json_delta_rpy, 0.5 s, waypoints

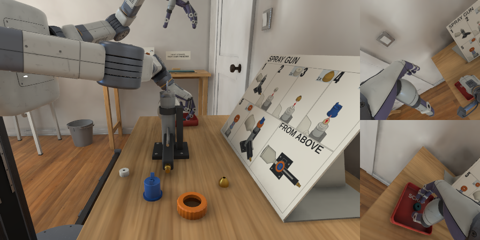R 540 206 28, 0 0 -100, 100 0 0, 33, tips 15 23 124, 24 73 125, 6 68 125, -10 40 64, -22 40 56. L 537 321 378, 0 0 -100, -100 0 0, 96, tips 15 12 123, 21 -106 124, 4 -106 125, -13 -107 122, -28 -104 102. Camera 505 -605 276, 3 95 -31, 100 -3 -1

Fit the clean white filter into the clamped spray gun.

{"right": {"position": {"x": -7.7, "y": -17.6, "z": 98.7}, "rotation": {"roll": 0.1, "pitch": 0.0, "yaw": -4.9}, "grip": 0.30, "thumb": {"thumb_x": 0.0, "thumb_y": 2.5, "thumb_z": 0.0}, "index": {"index_x": 0.0, "index_y": -3.6, "index_z": 0.0}, "middle": {"middle_x": 0.0, "middle_y": -0.2, "middle_z": 0.1}, "ring": {"ring_x": 0.0, "ring_y": 0.0, "ring_z": 2.3}, "little": {"little_x": 0.0, "little_y": 0.0, "little_z": 2.7}}, "left": {"position": {"x": -0.3, "y": -0.1, "z": 0.2}}}
